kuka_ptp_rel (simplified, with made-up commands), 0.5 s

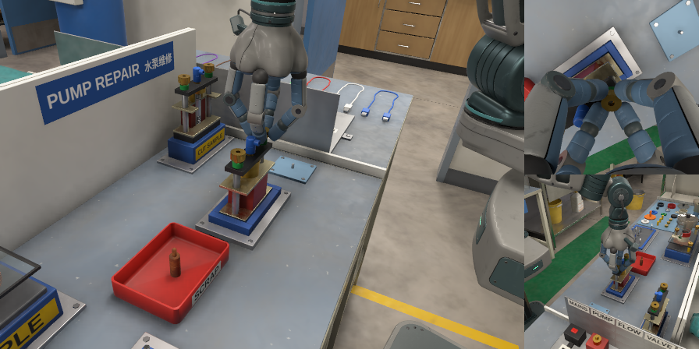R joints 17 -61 20 93 0 67 -158, 504 236 139, 0 0 -100, -92 -39 0, 17, tips 0 -18 157, 18 0 158, 0 18 158, -18 0 158. Torso joints 537. Camera 186 699 408, 47 -70 -54, -80 -60 7

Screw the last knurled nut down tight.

PTP_REL {A1 -4.32, A2 5.43, A3 -2.33, A4 3.36, A5 -0.35, A6 -1.07, A7 56.60}
GRIP(0.3)
SET_thumb({thumb_x 0.0, thumb_y 9.6, thumb_z -5.4})
SET_index({index_x -15.7, index_y 0.0, index_z -9.4})
SET_middle({middle_x 0.0, middle_y -15.2, middle_z -9.9})
SET_ring({ring_x 15.6, ring_y 0.0, ring_z -9.7})
